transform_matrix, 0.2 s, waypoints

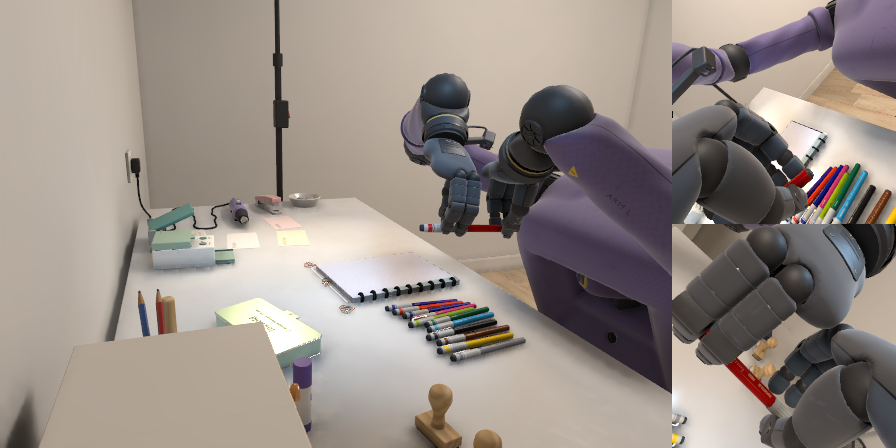R 618 38 198, 19 6 -98, 25 96 11, 17, tips 17 25 104, 26 58 106, 7 58 106. L 543 59 197, -5 -22 -97, 26 94 -22, 4, tips 17 -28 105, 26 -48 106, 7 -48 106. Camera 974 611 379, -30 -91 -27, -95 31 2
right matrix: -0.951 0.246 0.186 0.618 0.261 0.964 0.059 0.038 -0.165 0.105 -0.981 0.198; gripper: 0.017; thumb: 0.017 0.025 0.104; index: 0.026 0.058 0.106; middle: 0.007 0.058 0.106
left matrix: -0.966 0.255 -0.048 0.543 0.260 0.940 -0.219 0.059 -0.011 -0.224 -0.974 0.197; gripper: 0.004; thumb: 0.017 -0.028 0.105; index: 0.026 -0.048 0.106; middle: 0.007 -0.048 0.106

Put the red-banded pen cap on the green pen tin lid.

right matrix: -0.931 0.258 0.260 0.628 0.255 0.966 -0.045 0.037 -0.263 0.024 -0.965 0.197; gripper: 0.014; index: 0.026 0.056 0.105
left matrix: -0.966 0.254 -0.053 0.544 0.260 0.940 -0.222 0.059 -0.007 -0.228 -0.974 0.197; gripper: 0.000; thumb: 0.019 -0.048 0.098; index: 0.026 -0.035 0.099; middle: 0.007 -0.041 0.103
